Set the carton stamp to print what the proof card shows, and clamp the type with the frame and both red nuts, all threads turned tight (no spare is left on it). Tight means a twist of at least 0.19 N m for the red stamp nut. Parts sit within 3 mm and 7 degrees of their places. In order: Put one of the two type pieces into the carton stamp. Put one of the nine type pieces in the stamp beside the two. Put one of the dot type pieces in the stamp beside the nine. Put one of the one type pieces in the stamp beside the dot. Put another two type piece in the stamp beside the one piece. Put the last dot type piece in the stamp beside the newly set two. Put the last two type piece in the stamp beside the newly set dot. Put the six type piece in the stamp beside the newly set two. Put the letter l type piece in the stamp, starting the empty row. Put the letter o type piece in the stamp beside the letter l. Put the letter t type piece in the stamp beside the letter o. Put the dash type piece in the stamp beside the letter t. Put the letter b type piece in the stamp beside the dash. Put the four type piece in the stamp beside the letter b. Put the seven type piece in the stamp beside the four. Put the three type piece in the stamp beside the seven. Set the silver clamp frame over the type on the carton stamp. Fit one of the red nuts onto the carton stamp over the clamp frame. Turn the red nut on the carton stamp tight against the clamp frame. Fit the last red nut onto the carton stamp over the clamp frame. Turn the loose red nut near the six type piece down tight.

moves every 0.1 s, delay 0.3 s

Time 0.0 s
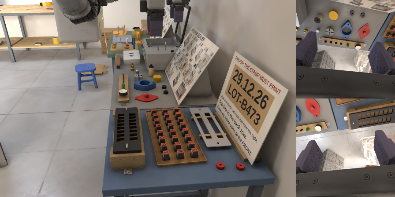C529 R505547455500600500509500400094e444500401 L533552541500600500509500400094e517519620

hold
R500498500 L500498500
R500493500e500493500 L500493500e500493500
R500486500e500486500 L500486500e500485500
R500479500e500480500 L501479500e500480500
R500475500e499477501 L501475500e500477500
R500475500e499476501 L500475500e500477500
R500478500e500478500 L499478500e500479500
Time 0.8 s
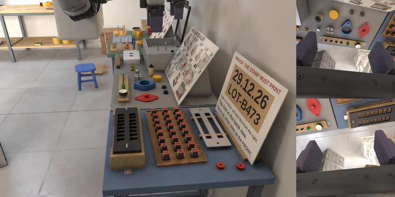C529 R505543455500600500509500400094e444497401 L533548541500600500509500400094e517516620

R500478500e500478500 L500478500e500478500
R500478500e500479500 L500478500e500478500
R501479500e500479500 L500479500e500479500
R500481500e501481500 L500482500e500481500
R500480500e500480500 L500481500e500480500
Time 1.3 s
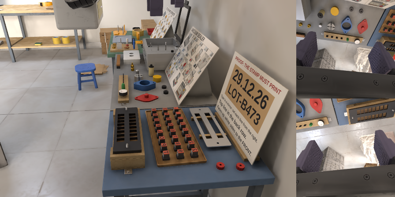C529 R505530455500600500509500400094e443485401 L533535541500600500509500400094e517504620

R500481500e500480500 L500481500e500481500
R500480500e500480500 L500479500e500480500
R500481500e500481499 L500481500e500481500
R500482500e500481499 L500482500e500481500
R500487500e501483499 L500487500e500483501
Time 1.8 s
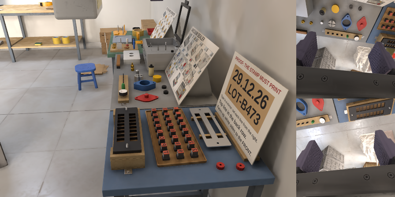C529 R505519455500600500509500400094e443474401 L533525541500600500509500400094e517493620

R500493500e501490499 L500493500
hold
hold
hold
hold
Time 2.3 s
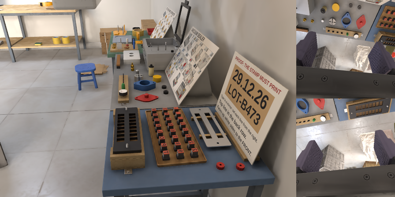C529 R505513455500600500509500400094e444465401 L533518541500600500509500400094e517484620

hold
B500494497
B500480490
B500466483
B500460480
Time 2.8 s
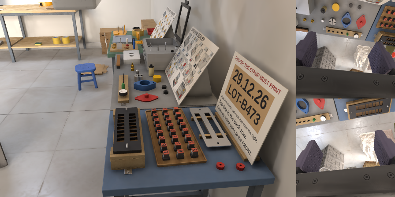C529 R505513455500600500509500400094e444465401 L533518541500600500509500400094e517484620

B501466483
B501481491
hold
hold
hold
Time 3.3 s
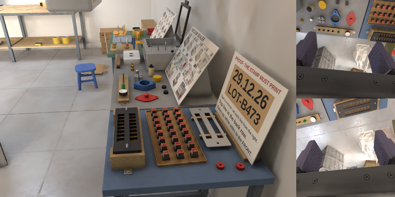C529 R501512433500600500503500400094e437465385 L533518517500600500503500400094e523484599

hold
hold
hold
hold
R501501499500501500500
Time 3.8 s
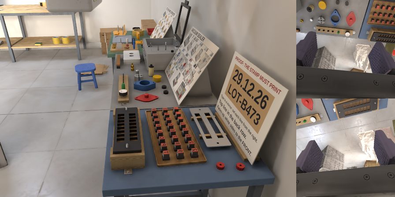C529 R501513434500600500503500400094e437465384 L534518518500600500503500400094e523484598

R504503497501503500500
R508506494503507499500
R512511490504511498500
R516516486505516498500e501519494
R520522482507519499500e502525493
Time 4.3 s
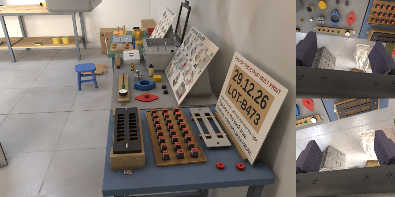C529 R502514433500600501500501400094e437465383 L534518518500600500503500400094e523484598

R524528479507522499500e502528492
R525535476507525499500e505530494
R526543475507528500500e506534494
R526551475506529502500e509537495
R525558476505529503500e512539496
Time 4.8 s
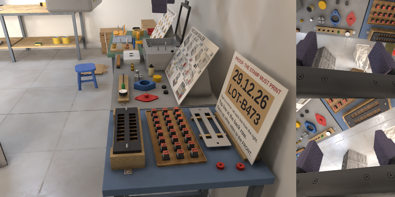C529 R512525424505599512468513406094e438476380 L534518518500600500503500400094e523484598

R522564478504528504500
R520568481503527504500
R516571484501526505500e518536503
R513571488498524506500e522534506
R511568491496521506500e521530507
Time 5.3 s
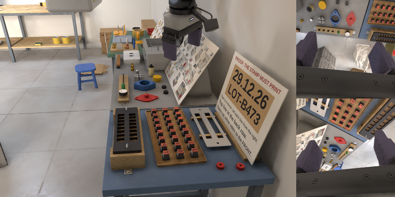C529 R525554412508598519425518436094e443496378 L534518518500600500503500400094e523484598

R508565494496519505500e523529509
R506560495495516504500e520525509
R504553496494513504500e521522510
R504545497493511503500e519519510
R503537498494509502500e517514509
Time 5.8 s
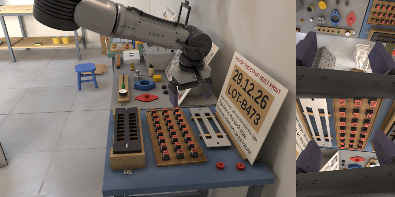C529 R531590407504599513405508470094e454513382 L534518518500600500503500400094e523484598

R502530498495506501500e513509507
R501522498496504501500e510508506
R500513499497503501500e507506504
R500507499
R500502500499500500500
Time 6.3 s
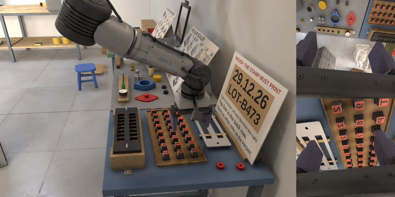C529 R533611406500600502401501485094e464522386 L534518518500600500503500400094e523484598

hold
hold
hold
R507511492500500500460
R512523484500501500460
